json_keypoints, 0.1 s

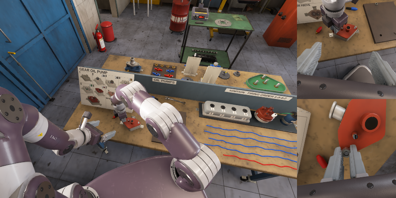R 511 6 68, 0 0 -100, -99 -10 0, 16. L 358 96 283, 45 -51 -73, -75 -66 -1, 94. Base. Camera 13 -20 905, 58 -18 -79, -30 -95 0
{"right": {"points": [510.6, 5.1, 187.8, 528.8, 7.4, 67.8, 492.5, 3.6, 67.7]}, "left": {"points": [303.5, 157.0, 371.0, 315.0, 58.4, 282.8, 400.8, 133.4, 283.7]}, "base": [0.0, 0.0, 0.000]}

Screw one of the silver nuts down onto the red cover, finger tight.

{"right": {"points": [510.7, 4.2, 186.9, 524.3, -1.2, 66.9, 497.2, 10.1, 66.9]}, "left": {"points": [303.5, 156.4, 371.1, 315.1, 57.8, 282.7, 400.9, 132.9, 283.8]}, "base": [0.0, 0.2, 0.000]}
